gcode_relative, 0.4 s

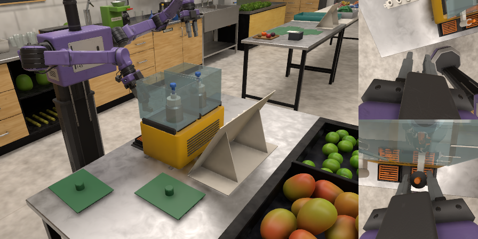R 531 -5 226, 48 14 -87, 27 -96 0, 37. L 475 428 427, 27 -12 -96, -40 -92 0, 26. Base. Camera 1454 -805 718, -60 67 -45, 76 65 -4

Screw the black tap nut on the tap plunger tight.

T1 G91 G1 X0.8 Y1.3 Z0.5 A0.0 B0.1 C-16.5 S27.0
